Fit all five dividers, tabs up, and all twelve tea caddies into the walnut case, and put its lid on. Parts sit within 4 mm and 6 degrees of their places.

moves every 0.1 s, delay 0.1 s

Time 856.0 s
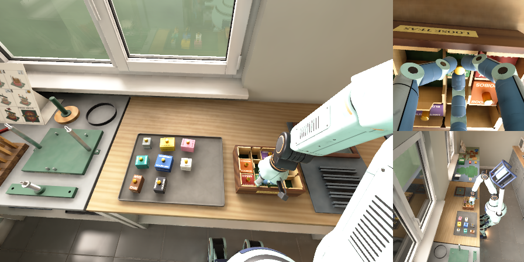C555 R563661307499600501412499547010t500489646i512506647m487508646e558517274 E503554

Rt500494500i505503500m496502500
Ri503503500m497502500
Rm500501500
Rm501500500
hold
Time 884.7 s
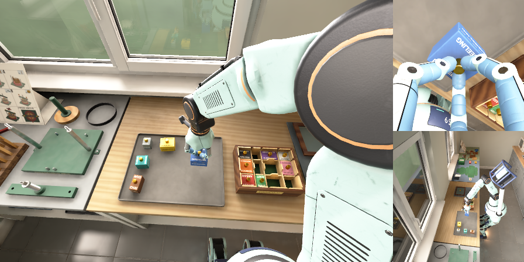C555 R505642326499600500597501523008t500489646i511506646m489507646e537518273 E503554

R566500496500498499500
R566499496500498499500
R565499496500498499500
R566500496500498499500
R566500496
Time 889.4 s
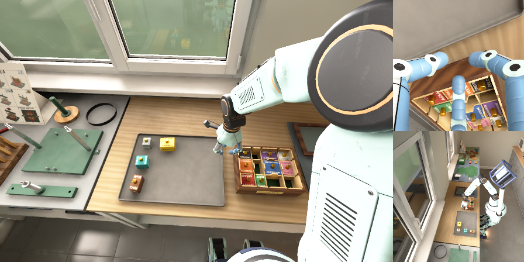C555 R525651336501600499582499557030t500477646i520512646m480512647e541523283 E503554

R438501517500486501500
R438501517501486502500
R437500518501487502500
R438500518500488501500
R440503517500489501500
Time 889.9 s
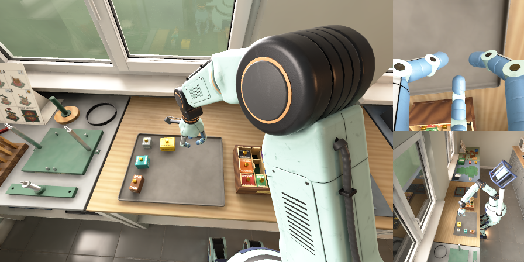C555 R491651346501600500565500576030t500477646i520512646m480512647e526532289 E503554

R446505516501491501500
R461508511501494501500
R476511507501496501500
R490508503
hold
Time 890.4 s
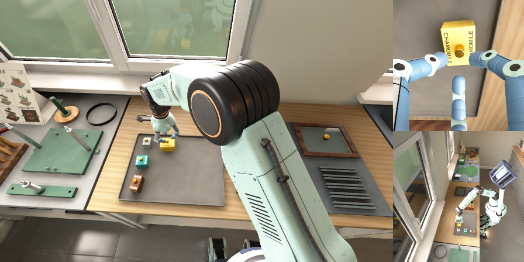C555 R466655352500600500553500585030t500477646i520512646m480512647e512546295 E503554

hold
hold
hold
R500506501500501500500
R500512500t500504500i497498500m504497500
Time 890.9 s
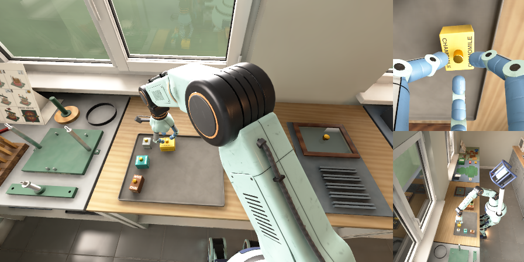C555 R465655353500600500552500585030t500477646i520512646m480512647e511546295 E503554

R500514500
R500512500t500504500i497498500m505497500
R500507500t500504500i496498500m505497499
Rt500504500m505497499
Rt500504500i496498500m504498500
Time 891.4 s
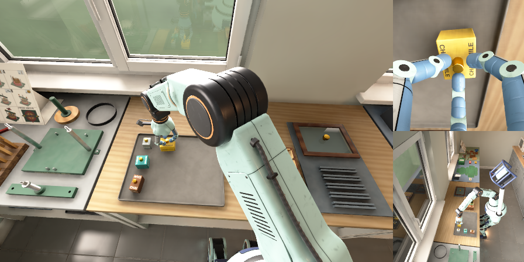C555 R465661353500600500553500585020t500482646i517510646m485508647e510549296 E503554

Rt500504500i496498500m504498500
Rt500504500i496498500m504498500
Rt500499500i496498500m499500500
Rt500506497i493496496m508495495
Rt500516491i481489487m521488486
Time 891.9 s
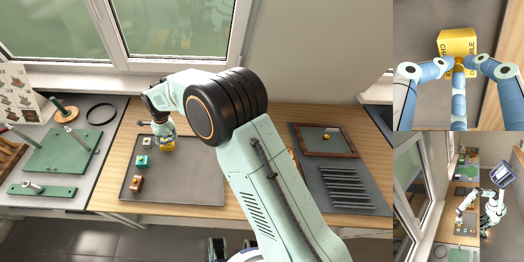C555 R465661353500600500553500585012t500485647i513508647m488507647e510549296 E503554

Rt500520489i478487484m525486483
hold
Rm523487484
hold
hold
R500488500
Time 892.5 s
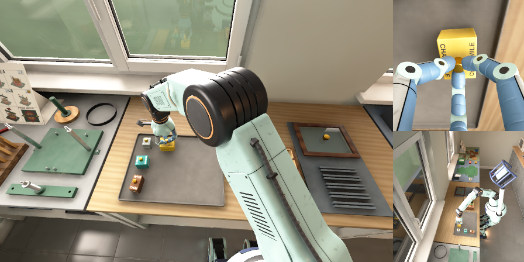C555 R465661353500600500553500585008t500487646i511507646m490506646e510549296 E503554

R502476499
R512465495
R525459490499501500500t500519489i477486483m524486482
R540467484t500522487i474485480m527485479
R551480478500501499500t500524485i472483477m529483476
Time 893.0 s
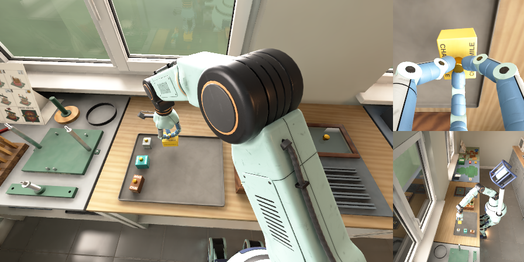C555 R473646350499600500554500584008t500487646i511506646m490505646e516539291 E503554

R557491476500501499500t500525484i471482475m530483474
R558497476499501500500
R559500475499501500500
R557500476500502499500
R558500476
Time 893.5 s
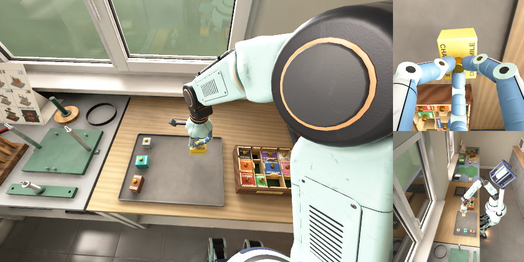C555 R504642337499600500555500583008t500488646i511506646m490506646e533523280 E503554

R558500475499501499500
R558500475499501499500
R558499476499501499500
R558499476499502499500
R558500476
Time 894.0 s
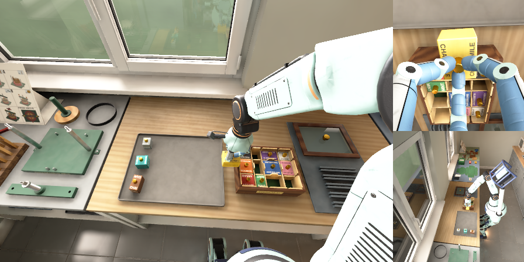C555 R536642323500600500558500582008t500488646i511506646m490506646e547514269 E503554

R558500477500501499500
R558500477500501499500
R557500477
R553501478499501499500
R539503484
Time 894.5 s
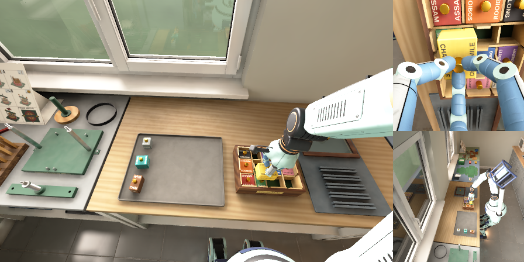C555 R567642310499600500559500581008t500488646i511506646m490506646e556510259 E503554

R526504490
R513503496
R504501499500500499500
hold
R500500500500500499500
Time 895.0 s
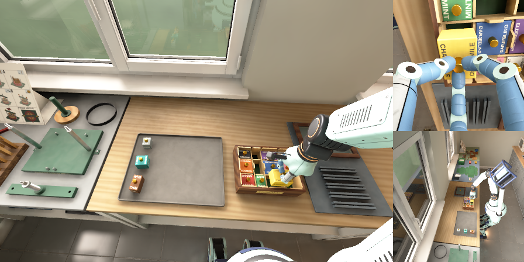C555 R577644306500600500560500580008t500488646i511506646m490506646e559510259 E503554

hold
hold
R500501501
R500504501
R500509500
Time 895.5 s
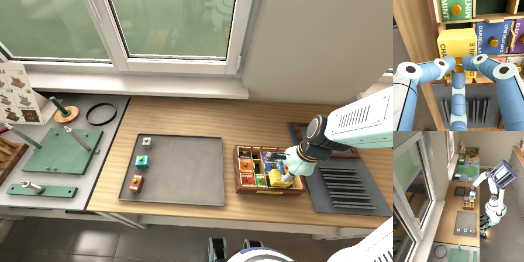C555 R577644307501600500560500580008t500488646i511506646m490506646e559511259 E503554

R499514499
R500518500
R500520500
R500521500
R500521500
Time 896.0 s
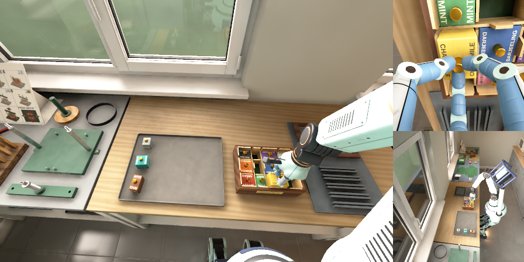C555 R577653306501600500560500580008t500488646i511506646m490506646e561514267 E503554

R500518500
R500513500t500519489i477486483m523486483
R500507500t500507496i491495495m509495495
Rt500499500i501500500m499500500
Rt500497500i503501500m498502500
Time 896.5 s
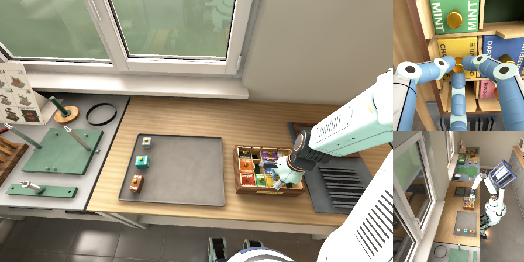C555 R577661306501600500560500580009t500487646i511507646m490506646e564518275 E503554

Ri502501500m498501500
hold
Rt500499500
Rm498501500
Ri501501500
Rt500499500m498501500
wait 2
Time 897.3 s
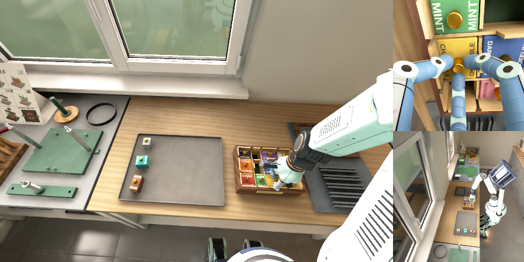C555 R577661306501600500560500580016t500484646i514508646m486508646e564518275 E503554

R498489500t500499501
R493479500t500493501i505503500m495503500
R475478499500494501500
R455484500499488501500t500496500
R443491501499485500500t500499500i502501501
